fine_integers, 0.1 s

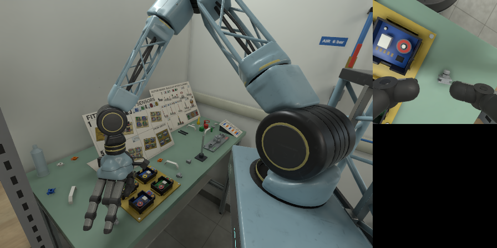R 496 -39 78, -13 16 -98, 3 99 16, 34, tips 0 -30 158, 30 125 157, 0 28 160, -30 124 157. Base. Camera 250 362 584, 12 -89 -43, -98 -17 8
49582,-3926,7752,-280,-29970,-2381,3437,0,-3010,15766,3034,12460,15689,0,2756,15989,-3034,12434,15700,0,0,0

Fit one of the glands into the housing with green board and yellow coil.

51328,-1273,6535,-2220,-30514,-2538,3406,0,-2994,15770,3034,12478,15670,0,2806,15981,-3034,12390,15757,1,-2,1
